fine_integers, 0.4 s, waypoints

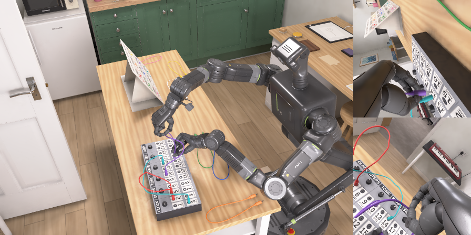R 697 -3 238, -1 1 -100, 98 18 0, 0, tips 18 40 107, 19 51 108, 7 45 63, -10 43 56, -22 41 51. L 654 -12 107, 83 -3 -55, 7 100 5, 4, tips 15 -36 124, 24 -56 126, 6 -52 125, -10 -43 56, -22 -42 51. Base. Camera 915 1067 1213, -20 -75 -63, -95 30 -6
69745,-311,23801,-20002,-24114,-21,0,1755,3963,10730,1906,5145,10837,661,4474,6272,-1034,4279,5585,-2183,4138,5086,65391,-1244,10720,1030,21520,89,353,1467,-3586,12362,2394,-5637,12606,584,-5239,12461,-1048,-4280,5557,-2219,-4209,5089,0,0,0

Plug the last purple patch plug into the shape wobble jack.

69748,-186,23359,-20009,-24115,-18,52,2038,6126,9159,2348,3352,9263,658,4457,6339,-1053,4310,5569,-2140,4137,5079,65394,-1018,10330,-67,22755,-2044,0,1644,-4568,12076,2234,-4838,12254,571,-4878,12272,-1071,-4284,5549,-2180,-4205,5086,13,41,4
